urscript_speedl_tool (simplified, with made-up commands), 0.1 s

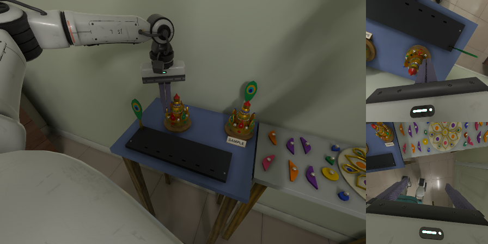R 345 75 70, 0 100 0, 78 0 -62, 128. L -59 372 475, 0 100 0, -99 0 -14, 2. Base. Head 38 43. Camera 437, 0 68 73, 100 0 0

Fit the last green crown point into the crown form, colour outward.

right: speedl(in_tool([0.000, 0.000, 0.000, 0.00, 0.00, 0.00]), a=5)
right: rq_move(0)
left: speedl(in_tool([0.000, 0.000, 0.000, 0.00, 0.00, 0.00]), a=5)
left: rq_move(221)
set_base([0.000, 0.000, 0.00])
set_head([0.00, 0.00])
